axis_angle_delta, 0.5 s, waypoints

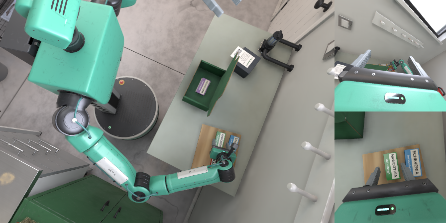R 700 -195 56, 4 58 -81, 100 -7 -1, 61. L 531 195 524, 79 -58 -19, -48 -78 39, 110. Base. Camera 433 -272 1046, -4 18 -98, 98 21 0

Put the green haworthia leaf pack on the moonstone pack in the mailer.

right position: 0.2 0.3 -1.0; rotation: -0.66 -0.58 -0.48 0.5
left position: -0.1 0.0 0.0; rotation: 0.15 -0.95 -0.27 0.1
base: 0.0 0.0 0.0
